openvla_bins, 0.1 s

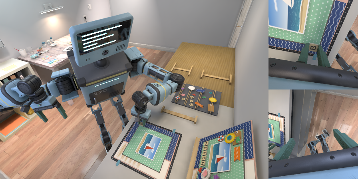R -413 148 772, 28 82 50, -96 20 21, 110. L 46 211 935, 7 77 63, -88 -25 40, 23. Base. Camera 819, -7 -77 -63

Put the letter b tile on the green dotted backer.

128 128 128 128 128 128 255 128 132 131 128 128 128 41 128 128 128
